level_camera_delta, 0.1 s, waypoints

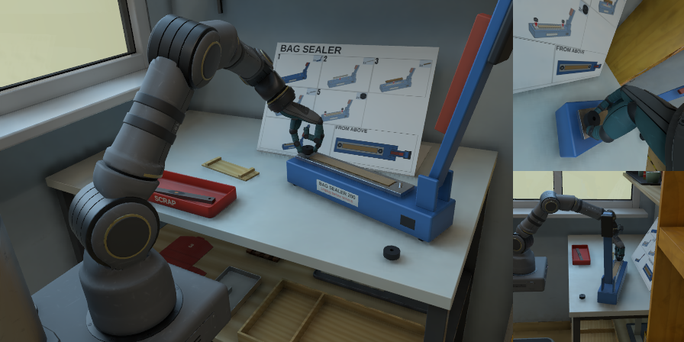R 88 398 928, 0 100 0, 98 0 -18, 12, tips 9 22 104, 14 55 105, 6 37 53. Base. Camera 484, -3 43 90, 100 7 0

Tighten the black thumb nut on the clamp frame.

R500500501500500500488t510514497i501489497m500500500 B500500500
